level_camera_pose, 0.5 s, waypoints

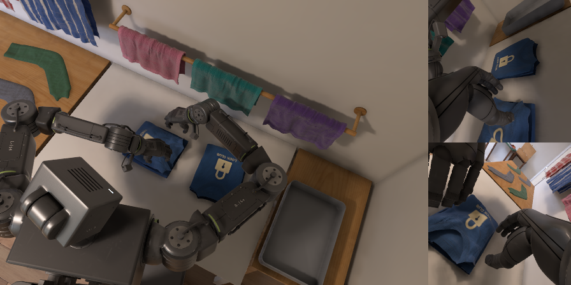R -54 1051 548, -2 100 1, -93 -2 37, 45, tips 12 11 104, 18 68 105, 3 68 105, -11 68 102, -24 70 92. L -114 1051 422, 2 100 0, -97 2 -22, 44, tips 12 -11 105, 18 -68 105, 3 -68 105, -11 -68 102, -23 -70 91. Base. Camera 1999, 7 90 43, 100 -8 0
R487763387498600501407498537045t500500500i500500500m500500500r500500500l500500500 L472763355502600500403502478044t500500500i500500500m500500500r500500500l500500500 B500500500

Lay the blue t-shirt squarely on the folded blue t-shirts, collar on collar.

R477767392496600501405496530046t500499500m500501500r500501500 L462767360503600504433505426046t500501500m500499500l500499500
